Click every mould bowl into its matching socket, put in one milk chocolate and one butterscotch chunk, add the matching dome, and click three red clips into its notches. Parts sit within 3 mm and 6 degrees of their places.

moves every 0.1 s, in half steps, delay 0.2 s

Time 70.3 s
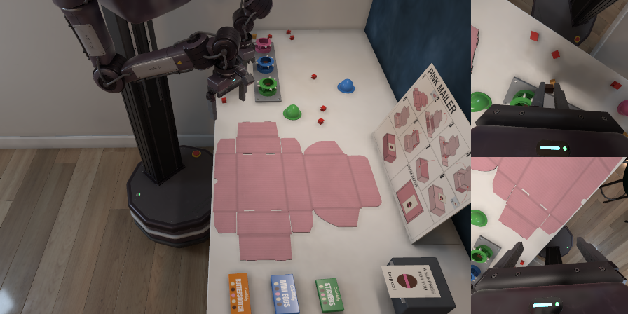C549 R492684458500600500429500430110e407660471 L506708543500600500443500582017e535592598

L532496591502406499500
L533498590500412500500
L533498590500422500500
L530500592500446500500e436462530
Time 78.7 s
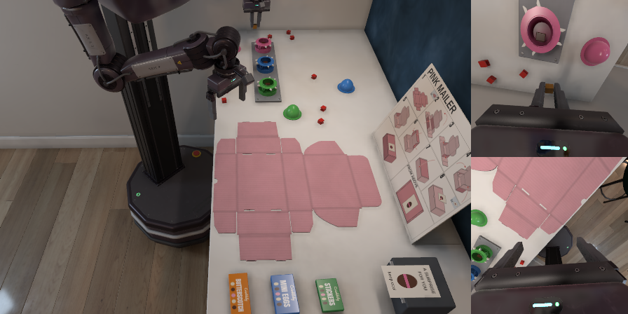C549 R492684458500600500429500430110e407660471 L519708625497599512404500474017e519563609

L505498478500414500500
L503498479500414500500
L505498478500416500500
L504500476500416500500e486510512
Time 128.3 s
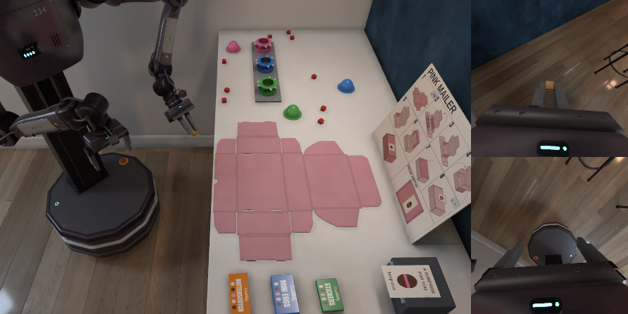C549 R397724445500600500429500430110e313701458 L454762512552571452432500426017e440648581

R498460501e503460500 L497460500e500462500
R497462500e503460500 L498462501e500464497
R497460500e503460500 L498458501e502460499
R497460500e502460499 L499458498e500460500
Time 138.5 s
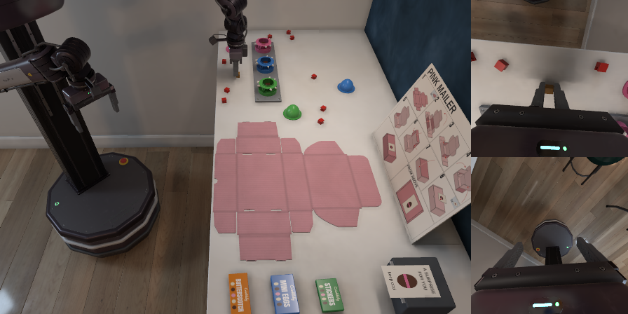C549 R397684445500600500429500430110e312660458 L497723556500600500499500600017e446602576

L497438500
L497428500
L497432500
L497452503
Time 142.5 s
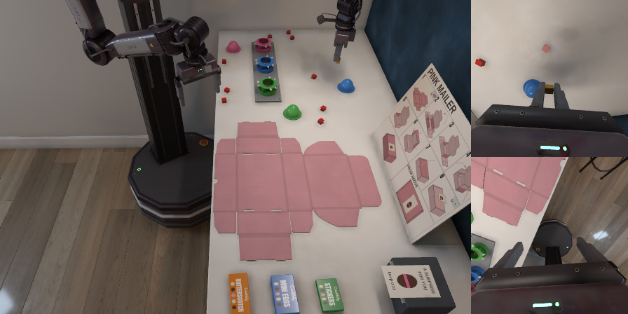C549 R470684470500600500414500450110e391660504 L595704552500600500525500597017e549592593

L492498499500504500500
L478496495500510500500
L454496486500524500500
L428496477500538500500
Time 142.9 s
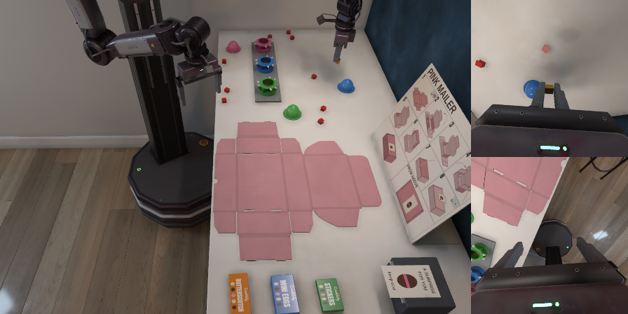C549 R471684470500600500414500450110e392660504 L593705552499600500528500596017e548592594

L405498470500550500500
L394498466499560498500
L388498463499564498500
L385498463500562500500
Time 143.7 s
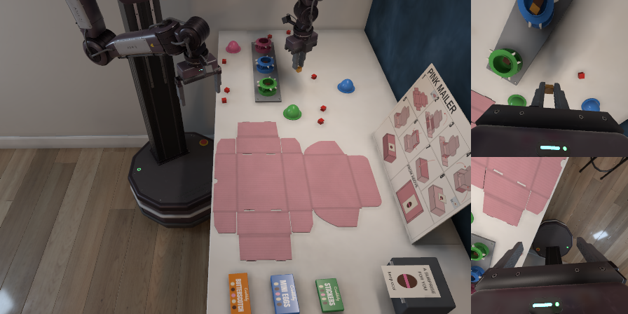C549 R470684470500600500414500450110e392660504 L550704537500600500591500541017e547590597

L410508471498550501500
L434518480500538500500
L460522489500522500500
L482518494
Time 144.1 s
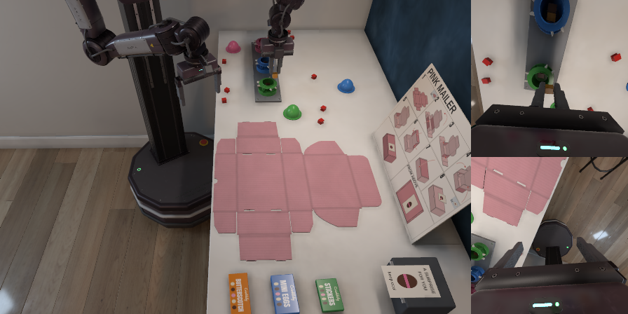C549 R470684470500600500414500450110e392660504 L530707531500600500600500503017e549596591

L494510499500502500500
hold
hold
hold
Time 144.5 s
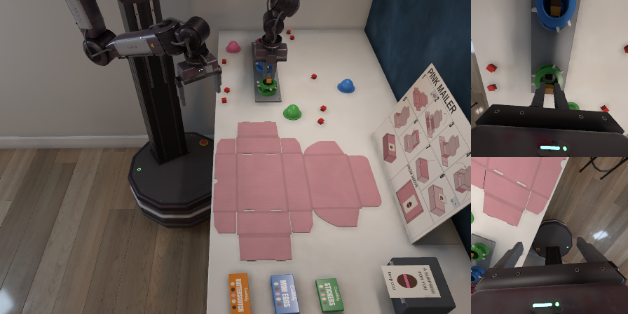C549 R470684470500600500414500450110e392660504 L529709530500600500600500500017e549598589

hold
L497500500
L497502500
L497510500
L497516500e504504489
L498520501
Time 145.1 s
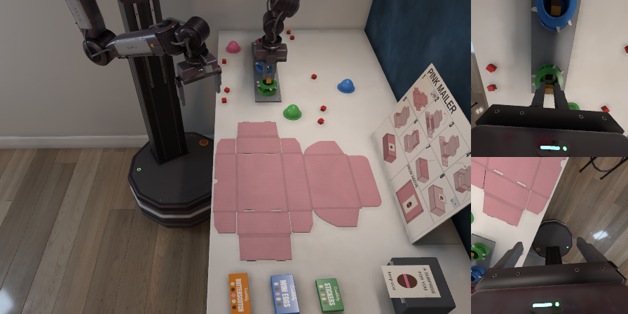C549 R470684470500600500414500450110e392660504 L529711530500600500600500501017e549599589

L498522501
L497524503
L497520500
R497500500 L497520500
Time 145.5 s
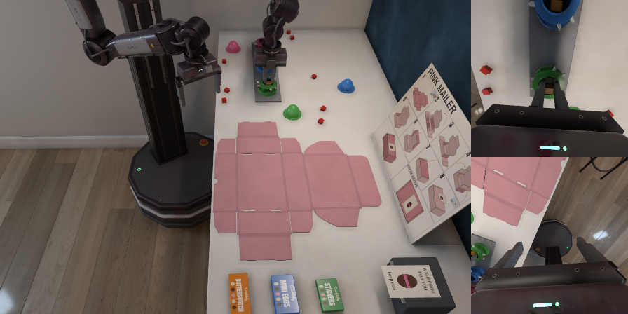C549 R470684470500600500414500450110e392659504 L529715530500600500600500501017e550600587

L497522500
hold
hold
hold
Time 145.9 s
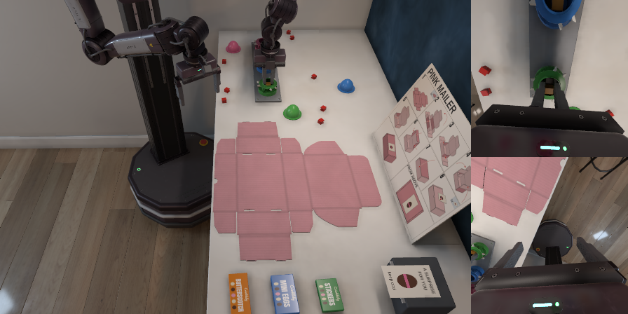C549 R470684470500600500414500450110e392660504 L528717530501600500600499501017e550602585

hold
L498498501
L497498503500498500503
hold
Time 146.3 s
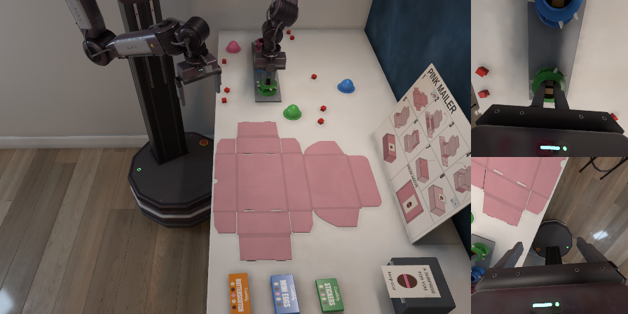C549 R470684470500600500414500450110e392660504 L528718530500600500600500501017e550602586

L498498501
hold
hold
hold
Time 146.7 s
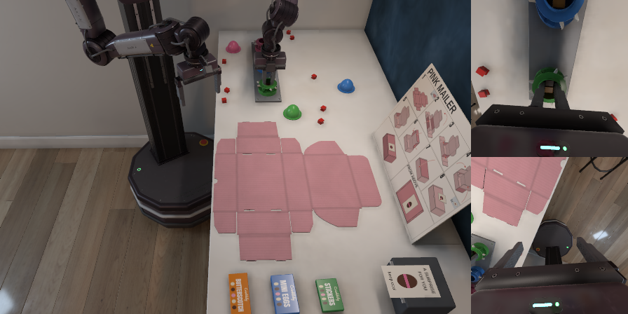C549 R470684470500600500414500450110e392660504 L528718530500600500600500502018e550602586

L498498501500502500496
hold
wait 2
L497490500
L497478500
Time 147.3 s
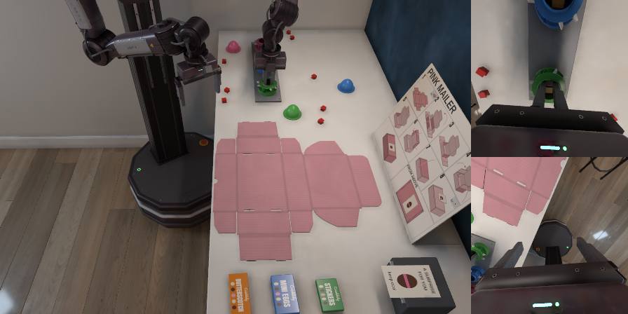C549 R470684470500600500414500450110e392660504 L528718530499600500600501501014e550602586

L502470493
L509464482499502498500
L525470461500506500540
L544486434500512500540
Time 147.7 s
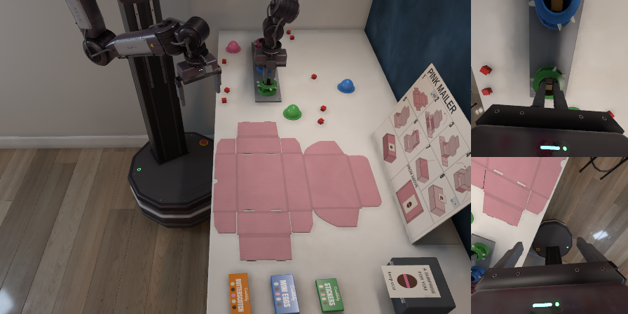C549 R470684470500600500414500450110e392660504 L529713529500600500600500500014e550600587

L559496412502514499540
L566498401502516499540e510524419
L559502409500514500540
L548508429500512500532
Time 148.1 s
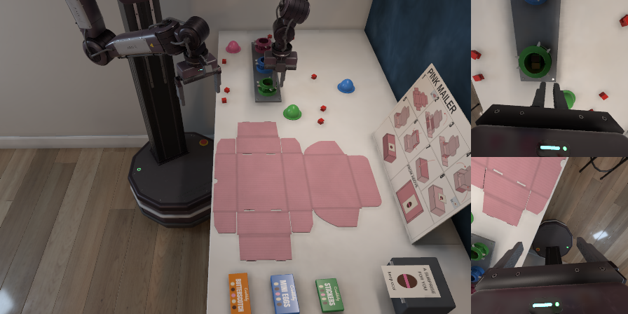C549 R470684470500600500414500450110e392660504 L540710514500600500600500492028e552604574

L531514456499508498500
L515518480
L502516496
hold
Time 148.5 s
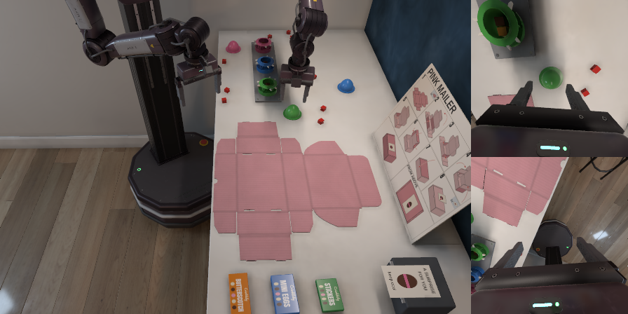C549 R470684470500600500414500450110e391660504 L550713500500600500599500484067e551608564

hold
hold
hold
hold
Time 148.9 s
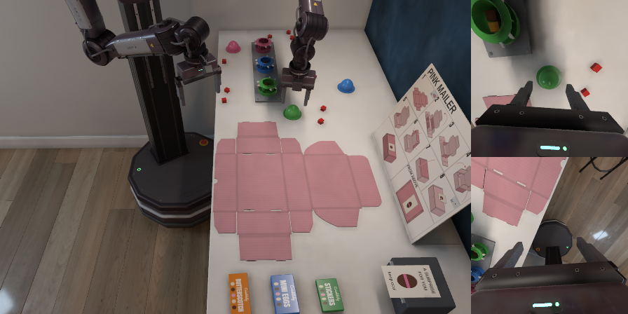C549 R470684470500600500414500450110e391660504 L550715499500600500599500484067e551608564

L497502500
L496510498
L497524500
L497534500
L497538500
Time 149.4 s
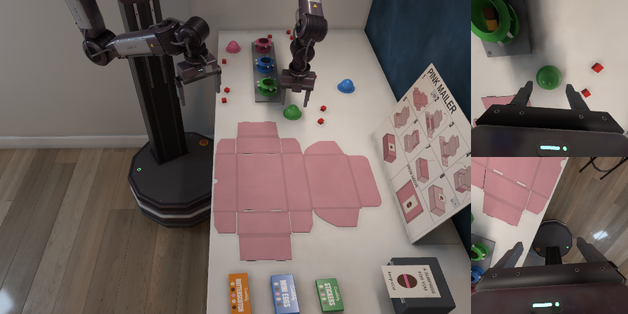C549 R470684470500600500414500450110e391660504 L550717499500600500599500484067e551610563

L498538501
L497526500
L497514503500500500480
hold
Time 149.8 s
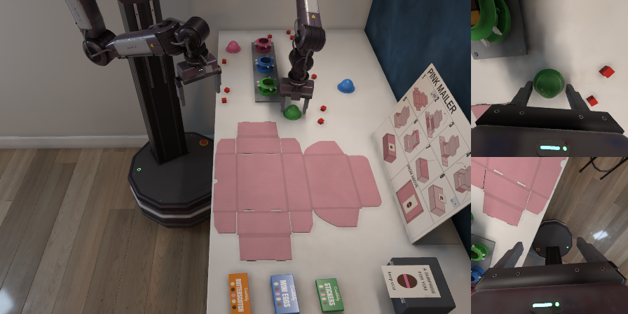C549 R470684470500600500414500450110e391660504 L550726499500600500599500484067e549613560

hold
hold
hold
hold
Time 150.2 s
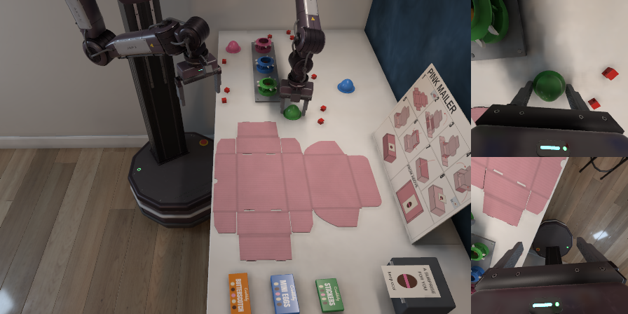C549 R470684470500600500414500450110e391660504 L550726499500600500599500484052e549614560

L497496500
L497488500
L495476504
L486452517
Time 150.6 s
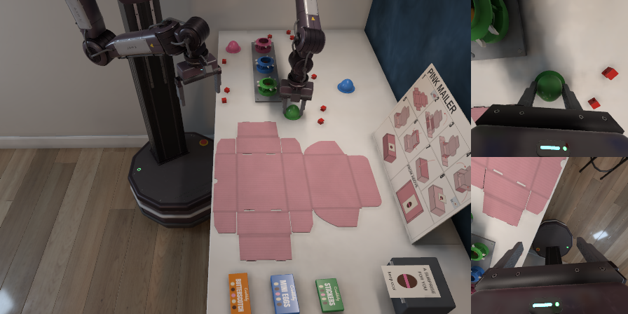C549 R470684470500600500414500450110e391660504 L549725499500600500599500484050e549613560

L475430536
L458432561
L443448581
L435470594
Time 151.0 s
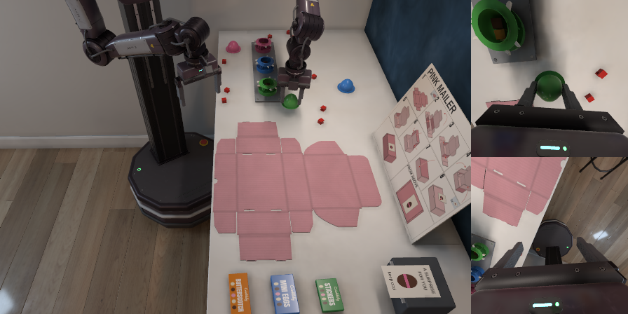C549 R470684470500600500414500450110e391660504 L545713506500600500599500484050e551606571

L434488592
L443498576
L458502556
L476508533
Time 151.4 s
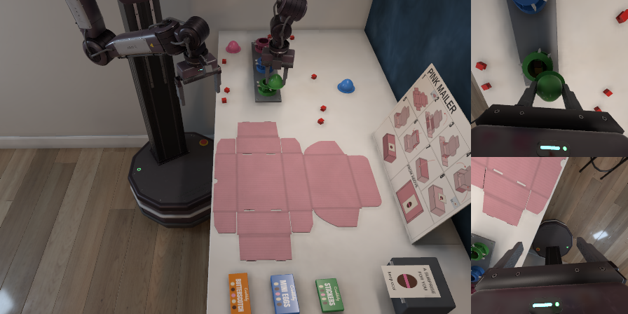C549 R470684470500600500414500450110e392660504 L532709526500600500599500484050e550600586

L489512515
L494508505
hold
hold
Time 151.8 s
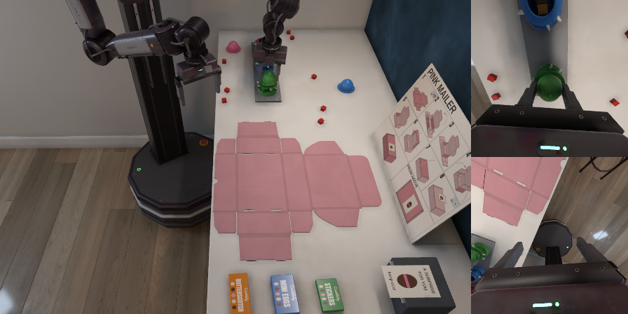C549 R470684470500600500414500450110e392660504 L528711530500600500599500484050e549599588

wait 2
L498500501
L498502501
L497506500
L497510500
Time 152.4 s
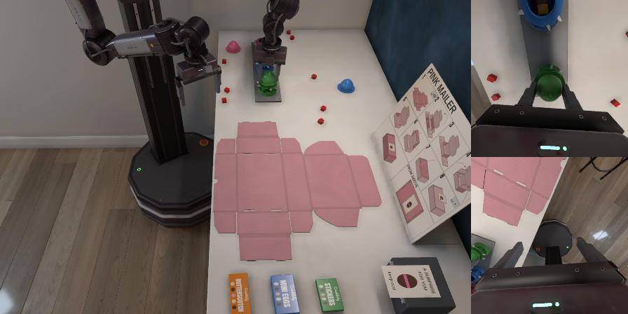C549 R470684470500600500414500450110e392660504 L528712530500600500599500484050e549599588

L497512503
L497512503
L497506500e502502490
L498504501e502500490
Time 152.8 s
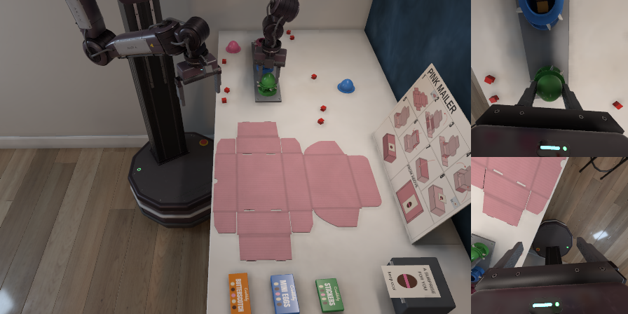C549 R470684470500600500414500450110e392660504 L528714530500600500599500484050e549601587

hold
L498500501
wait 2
L498500501502500499510
hold
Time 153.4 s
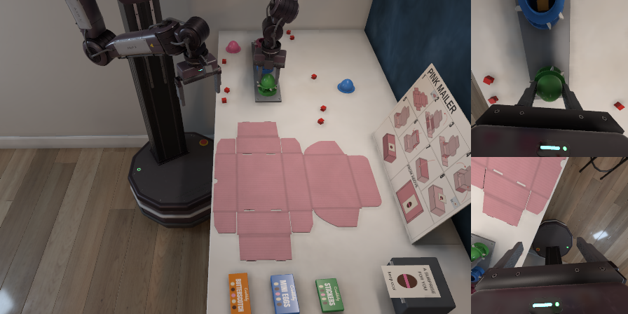C549 R470684470500600500414500450110e392660504 L528715530500600500599500484050e550600587

hold
hold
hold
hold
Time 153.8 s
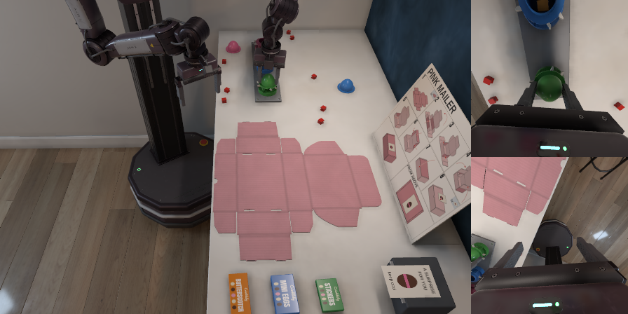C549 R470684470500600500414500450110e392660504 L528715530500600500599500484060e550600586

L498494501
L498484501
L504462499
L514438501
L539436504
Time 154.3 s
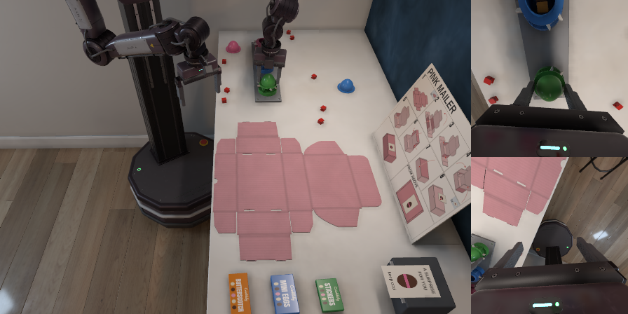C549 R470684470500600500414500450110e392660504 L529713530500600501599500484060e550599588

L572452508
L597474510500500500508
L610490510
L615496510
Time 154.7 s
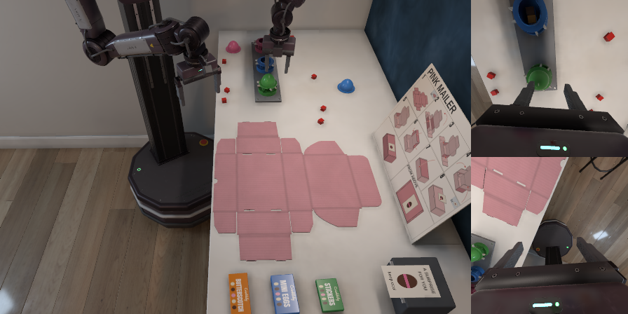C549 R470684470500600500414500450110e392660504 L541701531500600500599500484060e548592594

L620498512
L618498511
L617498512
L615498510
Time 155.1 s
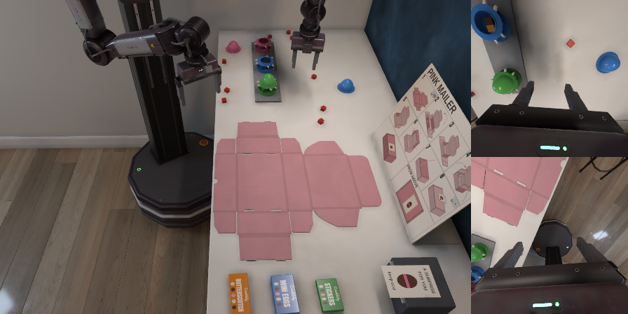C549 R470684470500600500414500450110e392660504 L567701534500600500599500484068e549592593

L617498512
L610508510e516524438
L594526510
L569542508
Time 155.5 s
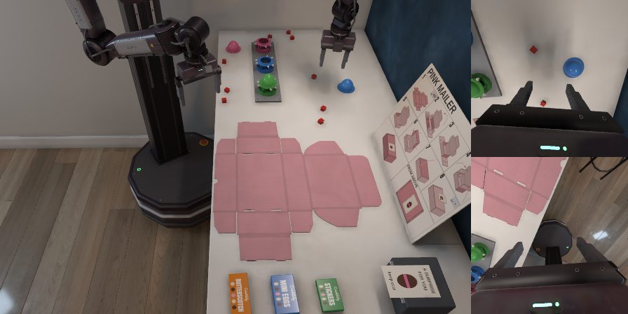C549 R470684470500600500414500450110e391659504 L593701536499600500599501484068e551596583

L536556506
L513550503
L501532502
L497514503
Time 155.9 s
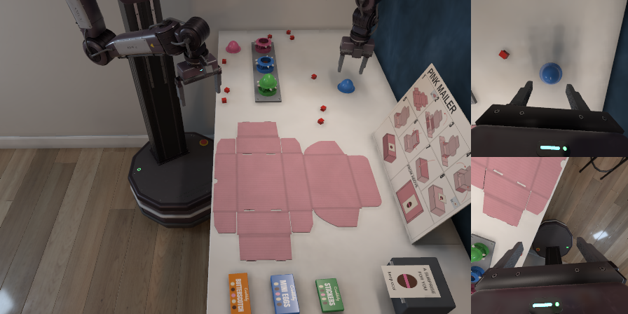C549 R470684470500600500414500450110e391659504 L606711537499600500599501484068e552604571

hold
L496498501
hold
hold
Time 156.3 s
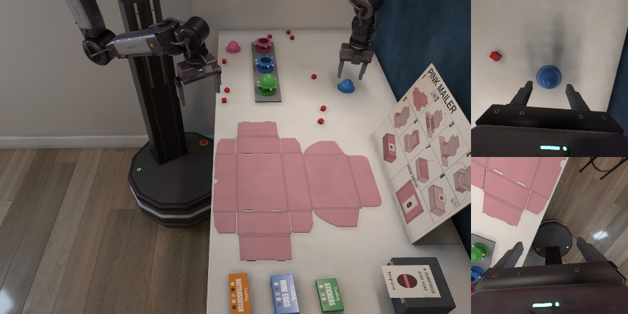C549 R470684470500600500414500450110e391659504 L606715537500600500599500484068e552606570

hold
hold
hold
L494496502
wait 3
